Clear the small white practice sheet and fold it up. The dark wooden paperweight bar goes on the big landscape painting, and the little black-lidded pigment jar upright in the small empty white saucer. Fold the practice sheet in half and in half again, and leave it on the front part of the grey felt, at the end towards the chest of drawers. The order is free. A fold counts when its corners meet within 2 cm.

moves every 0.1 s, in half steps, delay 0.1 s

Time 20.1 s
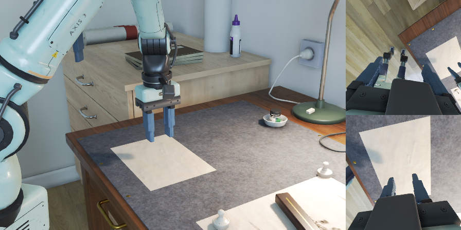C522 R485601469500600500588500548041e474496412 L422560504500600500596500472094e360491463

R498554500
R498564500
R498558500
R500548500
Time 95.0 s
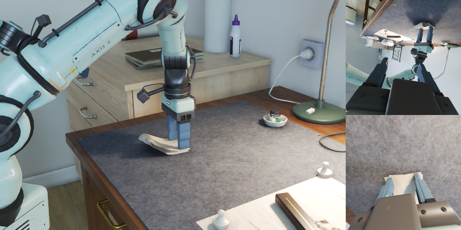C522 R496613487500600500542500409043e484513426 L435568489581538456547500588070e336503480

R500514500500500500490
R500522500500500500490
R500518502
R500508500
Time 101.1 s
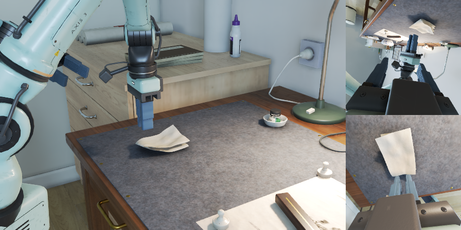C522 R476598478500600500544500410014e472495417 L435568489581538456548500588070e336503480

R502500504500490500538
R505502508500476500500
R509504513500454500500
R515504517500436500500
R516504521500422500500
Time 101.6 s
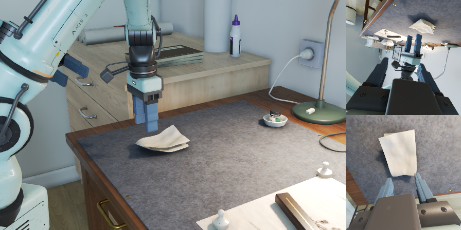C522 R477598479500600500556500417052e473497418 L435568489581538456547500588070e336503480

R520504524500414500500
R522506524500410500500
R522504526500408500500e529532508
R520504526500406500500
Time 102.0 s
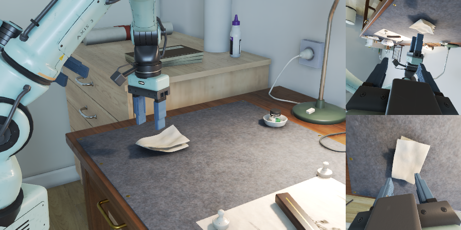C522 R480599483500600500586500449052e477501420 L435568489581538456547500588070e336503480

R520504526500406500500
R522506526500406500500
R522506524500406500500
R520506524500408500500
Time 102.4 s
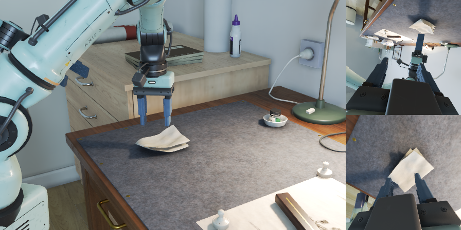C522 R483600487500600500600500497052e481506421 L435568489581538456547500588070e336503480

R518508521500412500500
R515518519502430500500e523534508
R511530513500448500500e523536510
R507546509
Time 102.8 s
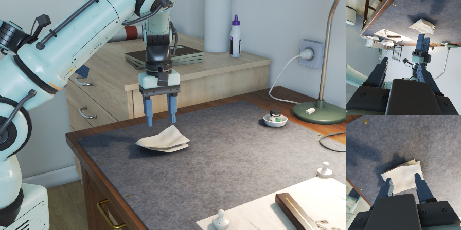C522 R486601490500600500592500539052e484511423 L435568489581538456547500588070e336503480

R504560504500486500500
R502562502
R500558500
R500548500
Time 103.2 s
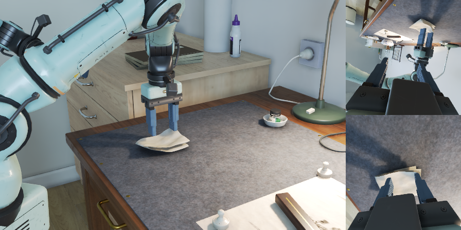C522 R486610491500600500588500548052e487516425 L435568489581538456547500588070e336503480

R500538500
R500526500
R500514502500500500495
hold
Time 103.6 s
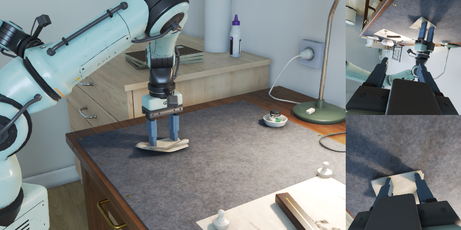C522 R486615491500600500588500548052e487519426 L435568489581538456547500588070e336503480

R500506500
hold
R500506500502500500496
hold
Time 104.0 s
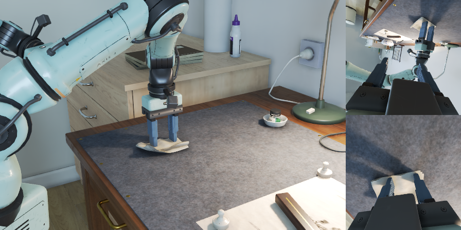C522 R486615491500600500588500548044e487519426 L435568489581538456547500588070e336503480

hold
hold
R500504500500500500495
R500502500500500500490
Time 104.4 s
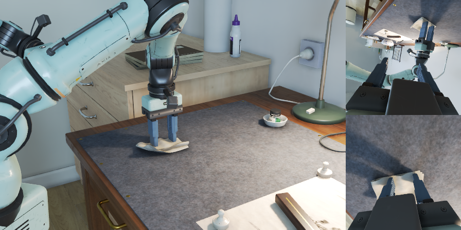C522 R486615491500600500588500548039e487518426 L435568489581538456547500588070e336503480

R500500500500500500497
R500498498
R500496498
R500494498
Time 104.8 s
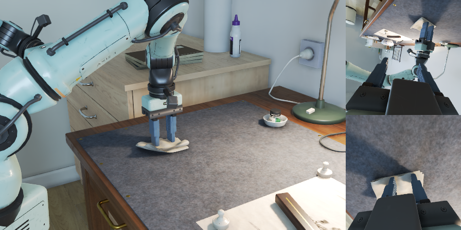C522 R486615491500600500588500548036e487518426 L435568489581538456548500588070e336503480

R500488500
R500484500500500500508
R500476500
R500470500
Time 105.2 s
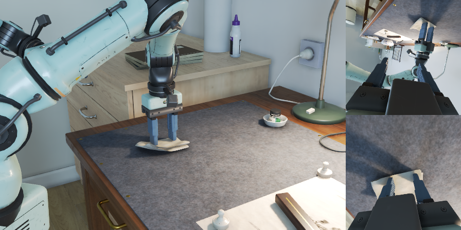C522 R486613491500600500588500548044e487517425 L435568489581538456547500588070e336503480

R500462500
R500454500
R500440500
R500430500e487470483
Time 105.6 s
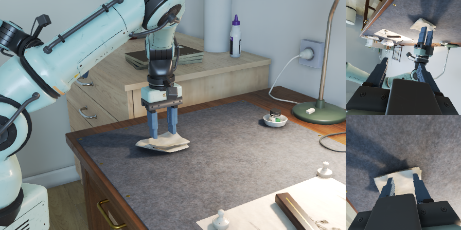C522 R486607491500600500588500548044e485513424 L435568489581538456548500588070e336503480

R500430500e487472483
R500440500
R500460500
R500478500
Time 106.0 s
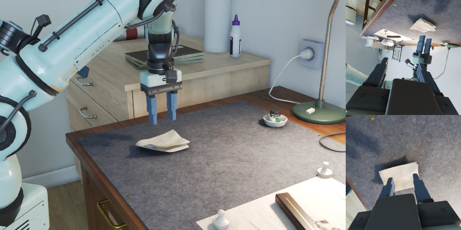C522 R486597491500600500588500548044e483509421 L435568489581538456548500588070e336503480

hold
hold
hold
hold
